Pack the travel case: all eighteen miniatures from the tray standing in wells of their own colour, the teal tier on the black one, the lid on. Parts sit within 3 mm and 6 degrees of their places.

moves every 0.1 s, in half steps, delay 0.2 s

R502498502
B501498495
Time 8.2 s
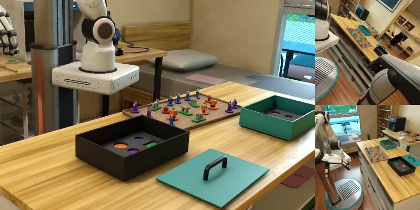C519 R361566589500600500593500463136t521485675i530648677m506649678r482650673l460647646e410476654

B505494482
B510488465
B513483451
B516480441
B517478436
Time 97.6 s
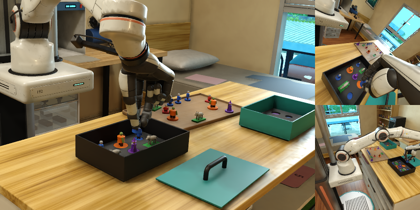C519 R490584471501600504536495593002t521554676i534577679m509576678r486560583l469558575e433505526

Rr500500499 B500489500
Rl501500499
Rt503507498i498493498m500499499
Rl500500499
Rr500501499
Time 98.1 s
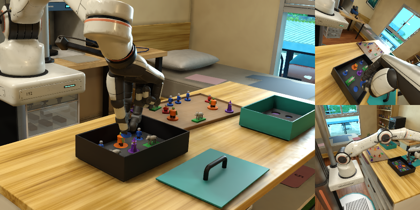C519 R485584465501600504536496593001t521554677i534577679m509576678r486560582l470558574e426505518

hold
Rr499501499
Rr499500499l500501499
hold
Ri498492497r500501498
hold
R500510502
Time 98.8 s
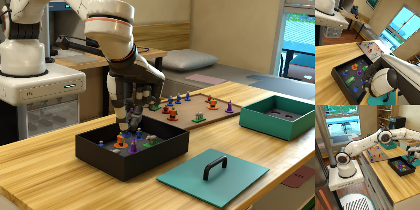C519 R485584465501600504536496593001t521554677i534577679m509575678r485560581l469559573e426505518

R505526503502500502500
R507546503503500504500
R506562501503500504500
R502562502
R500554502
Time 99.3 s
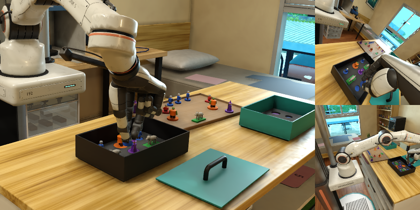C519 R487591466499600506536495593001t521554677i534577679m509575677r486561580l469559573e428509517

R500534502
R498522502
R498514502
R498512502
R500508500
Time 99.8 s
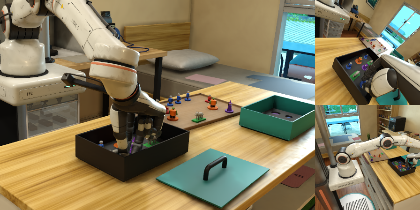C519 R487603466499600506536494593001t521554677i534577679m509575677r486561580l469559573e429516515

hold
R498498502
hold
Rt502507498i499494498
Rt501503499i499497499
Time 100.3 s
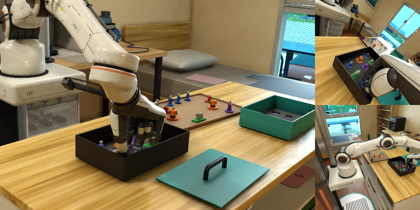C519 R487605466499600506536495593001t521554677i534577679m509575677r486561580l469559573e429517515

Rt500499500i500501500m500501500
hold
Rt500498500i500502500m500502500
Rt500498500i500502500m500503500
Rt500496500i499504500m500505500
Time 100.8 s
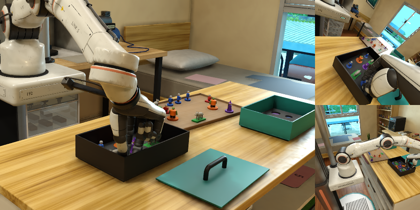C519 R487605466499600506536495593004t521552677i534579679m509576677r486561580l469559573e429517515

Ri500505499m500506500r500497504l501497504
Rt501499500r500498504l500498504
Ri500502500r500497509l501497508
Rr500499506l501499504
R498486502i500499500
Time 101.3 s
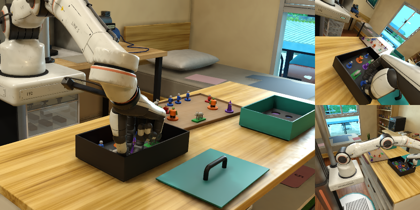C519 R487605466499600506536495593014t521549677i534584678m509583677r486559584l469557576e429517515

R498470502r500500503l501500502
R501456508r500500503
R503454520r500500503l501500502
R510458541r500500503l500500503
R518468566
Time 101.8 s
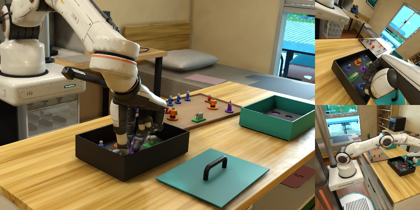C519 R487598467499600506536495593013t521549677i534583678m509583677r486558591l470556582e429513516

R525478585500500500500r500499502
R529486595500500498500l501500501
R529490599
R527492599
R530494601
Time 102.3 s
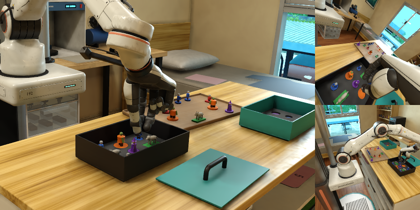C519 R494592487500600505536496593013t521549677i534583678m509583677r486557594l470556584e429495527

R529496599
R529494599502500498500
R529494599
R529494599500500498500
R529496597
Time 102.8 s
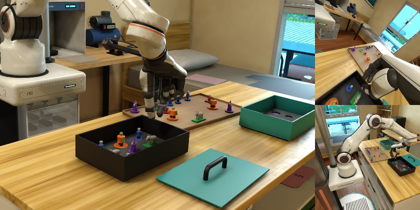C519 R503591514500600505536496593013t521549677i534583678m509583677r486557594l470556585e431482541

R529494597
R529494599502500498500
R529496597
R527498593
R526502587502500498500
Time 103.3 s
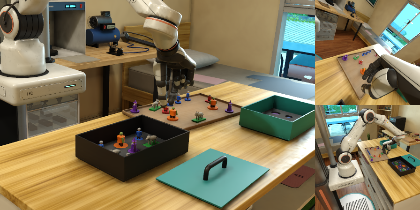C519 R512590541500600503536497593013t521549677i534583678m509583677r486557594l470556585e432474555

R524504577
R517508558
R510512539
R502510516502500498500
hold
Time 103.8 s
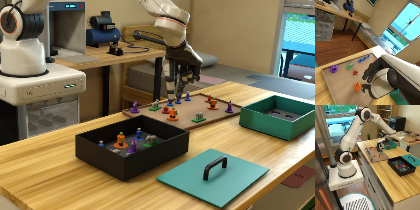C519 R519592561501600503536497593013t521549677i534583678m509583677r486557594l470556585e434472564

R498498498
hold
hold
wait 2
R496496499
hold
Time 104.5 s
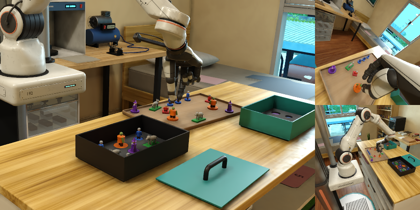C519 R519593563501600504536496593013t521549677i534583678m509583677r486557594l470556585e434472564

hold
hold
R498514500t500496500i500504500m500504500
R498532500t500491500i500510500m500510500
R498546500t500490500i500510500m500510501
R498546500i500507500
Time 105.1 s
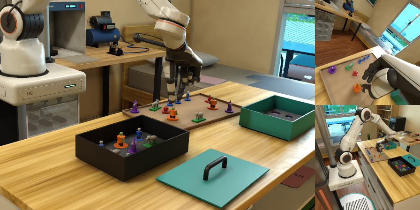C519 R519594562502600504536496593014t521549677i534584678m509584677r486557594l470556585e435473564

R498538500m500503500
R498524500
R496512501
hold
hold
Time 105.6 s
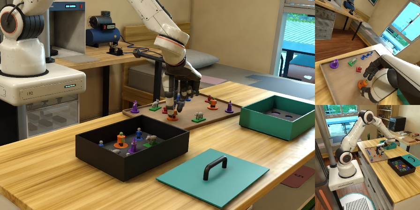C519 R519606563501600504536496593034t521539677i534594678m509594678r486557594l470556585e440477562

hold
Rt500503500i500497500m500498500
Rt500509500i500491500m500492500
Rt500513500i500488500m500489500
Rt500507500i500496500m500493500
Rt500504499i499498499m500498499r500500498l500500499
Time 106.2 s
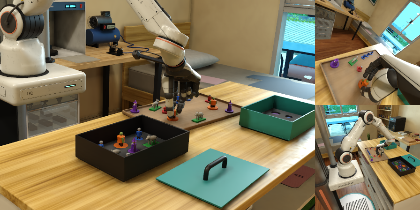C519 R519606563502600504536496593028t521542677i534591678m509592678r486557594l470556585e440477562

Rt501505498i499497499m500499499r500500496l500500496
R498494498t501503498m500500499r500500496l501500496
R498480498t500503499i500496499m500498500r500500496l501501496
R497462494r500500496l501501496
R493446479t500504500r500500496
